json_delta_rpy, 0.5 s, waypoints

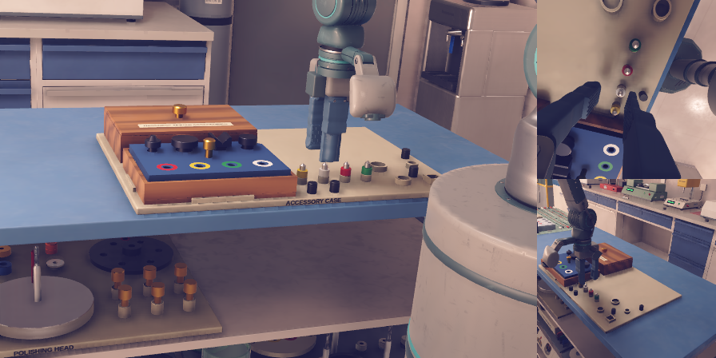R 369 281 67, 0 0 -100, -92 -40 0, 41. Base. Camera -906 343 455, 94 2 -33, 5 -100 8

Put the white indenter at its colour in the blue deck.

{"arm": {"position": {"x": 1.3, "y": 1.1, "z": -33.7}, "grip": 0.34}}
